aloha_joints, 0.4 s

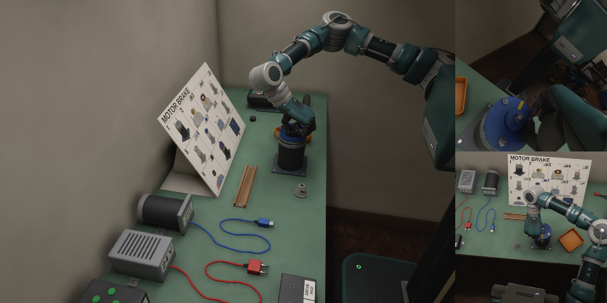R joints 107 19 -108 84 139 -100 -121, 444 -11 140, 0 -1 -100, -100 -5 0, 0, tips 17 36 106, 19 56 108, 7 43 68, -10 40 61, -21 40 55. Torso joints 615. Base. Camera 422 813 682, 24 -77 -59, -96 -26 -4
[1.868, 0.324, -1.881, 1.464, 2.418, -1.750, -2.119, 0.00, 0.017, 0.036, 0.106, 0.019, 0.056, 0.108, 0.007, 0.043, 0.068, -0.010, 0.040, 0.061, -0.021, 0.040, 0.055, 0.615, 0.000, 0.000, 0.000]

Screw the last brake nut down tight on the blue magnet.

[1.876, 0.413, -1.896, 1.509, 2.484, -1.576, -1.858, 0.00, 0.017, 0.034, 0.106, 0.019, 0.057, 0.108, 0.007, 0.043, 0.070, -0.010, 0.040, 0.061, -0.021, 0.039, 0.056, 0.616, 0.000, 0.000, 0.000]
